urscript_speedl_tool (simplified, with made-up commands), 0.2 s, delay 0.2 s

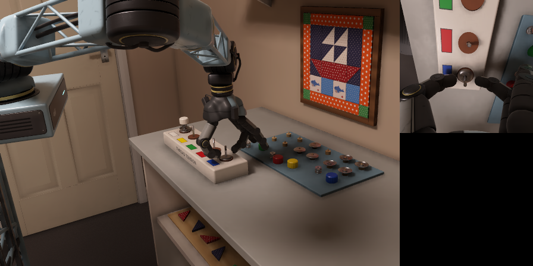R 36 479 1112, 0 100 0, 88 0 47, 36, tips 0 -32 158, 30 116 164, 0 27 160, -30 112 166. Base. Camera 541, -3 35 94, 100 8 0

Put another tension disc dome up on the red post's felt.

speedl(in_tool([-0.017, 0.154, -0.115, 0.00, 0.01, 0.39]), a=5)
rq_move(176)
set_thumb([0.000, 0.000, 0.000])
set_index([0.000, 0.011, -0.011])
set_middle([0.000, 0.000, 0.000])
set_ring([0.000, 0.009, -0.007])
set_base([0.000, 0.000, 0.00])
